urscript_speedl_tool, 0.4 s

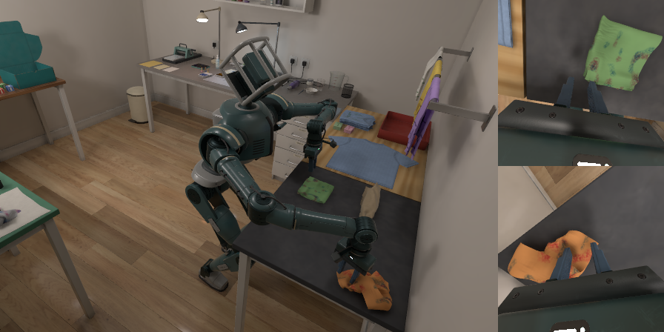R 372 804 577, 1 100 0, -65 0 76, 36. L 350 762 1126, 11 99 -7, -51 0 -86, 27. Base. Camera 1592, 4 57 82, 100 -6 0

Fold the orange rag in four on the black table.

speedl(in_tool([-0.001, 0.000, 0.021, 0.00, 0.00, 0.00]), a=5) # right
rq_move(171) # right
speedl(in_tool([0.000, 0.000, 0.000, 0.00, 0.00, 0.00]), a=5) # left
rq_move(193) # left
set_base([0.000, 0.000, 0.000])
